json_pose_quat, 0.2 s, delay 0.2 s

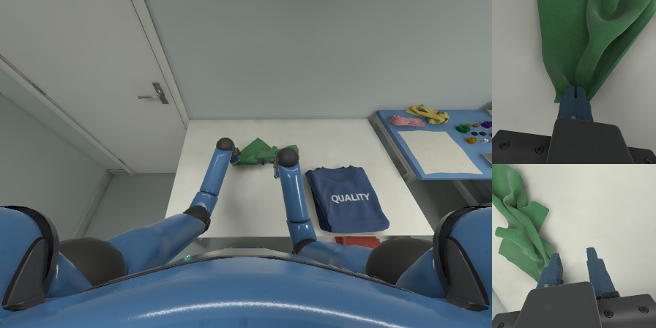R 499 -149 946, 31 -2 -95, -95 -2 -31, 35. L 611 59 868, 29 -13 -95, -83 -52 -19, 2. Base. Head 0 57. Camera 100 0 1632, 54 0 -84, 0 -100 0
{"right": {"position": [0.499, -0.149, 0.946], "rotation": [0.104, -0.706, 0.691, -0.119], "gripper": 0.035}, "left": {"position": [0.611, 0.059, 0.868], "rotation": [0.017, -0.857, 0.489, -0.161], "gripper": 0.002}, "base": [0.000, 0.000, 0.000], "head": [0.000, 1.000]}

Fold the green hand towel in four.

{"right": {"position": [0.513, -0.137, 0.946], "rotation": [0.097, -0.743, 0.649, -0.130], "gripper": 0.032}, "left": {"position": [0.589, 0.072, 0.868], "rotation": [0.014, -0.869, 0.471, -0.150], "gripper": 0.000}, "head": [0.003, 1.000]}
